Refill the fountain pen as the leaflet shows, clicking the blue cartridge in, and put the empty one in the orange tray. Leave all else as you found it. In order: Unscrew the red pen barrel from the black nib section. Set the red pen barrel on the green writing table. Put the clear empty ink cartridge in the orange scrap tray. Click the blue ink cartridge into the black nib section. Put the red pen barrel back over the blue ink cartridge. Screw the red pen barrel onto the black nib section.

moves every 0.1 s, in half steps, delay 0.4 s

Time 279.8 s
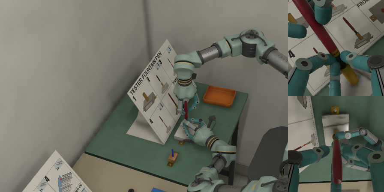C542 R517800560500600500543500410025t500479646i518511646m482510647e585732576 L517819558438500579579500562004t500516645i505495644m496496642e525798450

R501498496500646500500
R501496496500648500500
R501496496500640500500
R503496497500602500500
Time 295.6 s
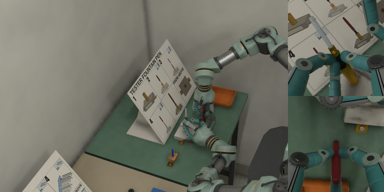C542 R539825578500600500435500576009t500488646i511507646m489507645e603737585 L517819558438500579579500562004t500516645i505495644m496496642e525798450

Rt500497500i503502500m497502500
Rt500495500i505503500m495503500
hold
R500492497t500497500m497501501
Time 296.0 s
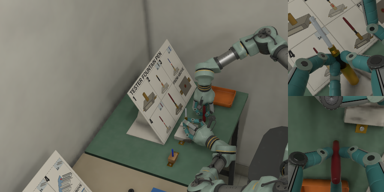C542 R539825577500600500435500576013t500485646i512507646m488507646e603737585 L517819558438500579579500562004t500516645i505495644m496496642e525798450

R500470497i502501500
R500444497t500499500
R501414496
R501396496500502500500
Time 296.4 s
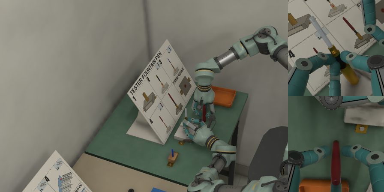C542 R539825577500600500435500576023t500481646i517510646m483510646e603737585 L517819558438500579579500562004t500516645i505495644m496496642e525798450

R493388490500504500500
R480392481500508500500
R457404461500514500500
R434414442500522500500
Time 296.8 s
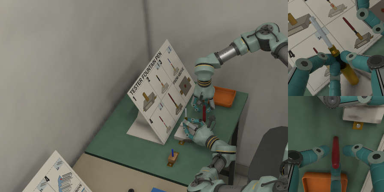C542 R538816577500600500435500576025t500479646i518511646m482510647e604733585 L517819558438500579579500562004t500516645i505495644m496496642e525798450

R415426427500530500500
R406436418500534500500
R419464428500530500500
R438492443500522500500
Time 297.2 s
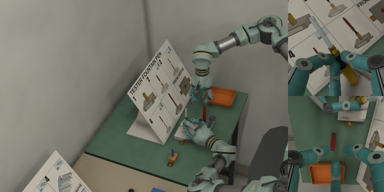C542 R534800574500600500439500579025t500479646i518511646m482510647e604724584 L517819558438500579579500562004t500516645i505495644m496496642e525798450

R464528465
R481554482500506500500
R494564492
R499560496
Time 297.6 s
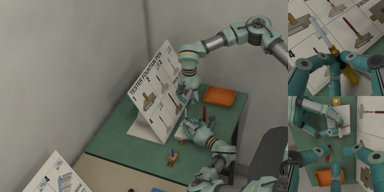C542 R520791563500600500454500589025t500479646i518511646m482510647e590719576 L516819558438500579579500562004t500517645i505495644m496496642e525798450

R500540497
hold
R501506496
hold
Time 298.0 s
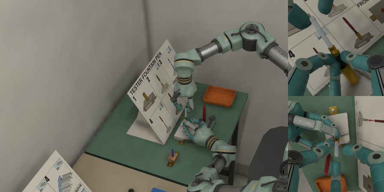C542 R517799560501600500457500590025t500479646i518511646m482510647e584723574 L517819558438500579579500562004t500516645i505495644m496496642e525798450

hold
hold
Rt500504500i496498500m504498500
hold
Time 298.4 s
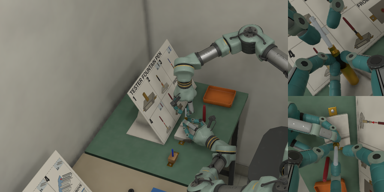C542 R517803560500600500457500590025t500479646i518511646m482510647e584726574 L517819558438501579579500562004t500516645i505495644m496496642e525798450

Rt500504500i496497500m505498500
Rt500504500i496497500m505497500
Rt500504500i496497500m505497500
Rt500504500i496498500m505497500
Rt500504500i496498500m505497500
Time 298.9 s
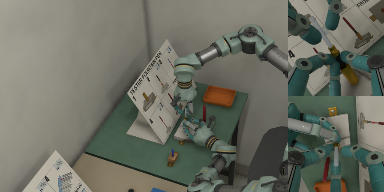C542 R517804560500600500457500590019t500483646i515509646m485508647e584726574 L517819558438500579579500562004t500516645i505495644m496496642e525798450

Rt500504501i496498500m505497500
Rt500504500i496497500m501499499
Rt500501500i499499500m502499499
Rt500505497i493496496m509495495
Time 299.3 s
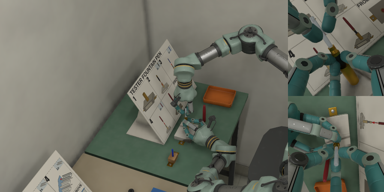C542 R517804560500600500457500590008t500487646i511506647m490506647e584726574 L517819558438500579579500562004t500516645i505495644m496496642e525798450

Rt500508495i488493492m514492492
Rt500509495
hold
R500492497
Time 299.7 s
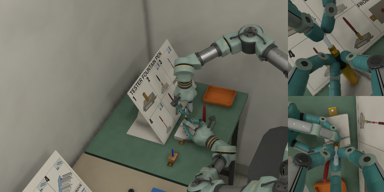C542 R517803560500600500457500590005t500490647i509505648m491505647e584726574 L517819558438500579579500562004t500516645i505495644m496496642e525798450

R500486497
R500478497
R501472496i488493492m513493492
R503462497i489494493m512494493
R504450499
R514448514501506504500
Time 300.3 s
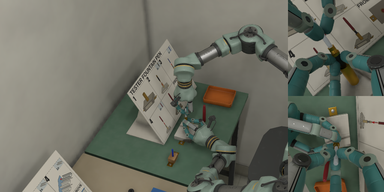C542 R517803560500600500457500590002t500490646i508505647m493504647e584726574 L517818558438500579579500562004t500516645i505495644m496496642e525798450

R535458536504512513500
R558478564507520521500
R580498588509526528500
R591512601511530532500
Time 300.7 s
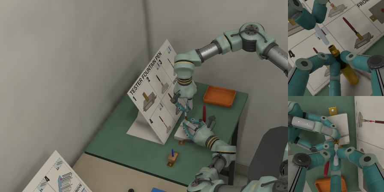C542 R517798560500600500457500590002t500491646i508505646m493504647e584723574 L517819558438500579579500562004t500516645i505495644m496496642e525798450

R595520606511532535500
R597522607512532537500
R597522607513532535500
R597524607513532535500
